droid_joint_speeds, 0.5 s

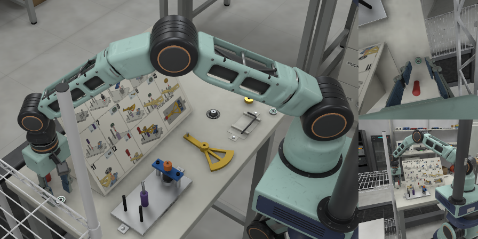R joints -32 57 -1 68 1 54 36, 566 325 41, 0 0 -100, 9 100 0, 44. Torso joints 378. Base. Camera -88 796 1008, 38 -62 -69, -86 -52 0

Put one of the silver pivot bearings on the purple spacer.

[0.00, 0.05, 0.00, -0.01, 0.00, -0.04, 0.00, 0.68, 0.000, 0.000, 0.000, 0.000]
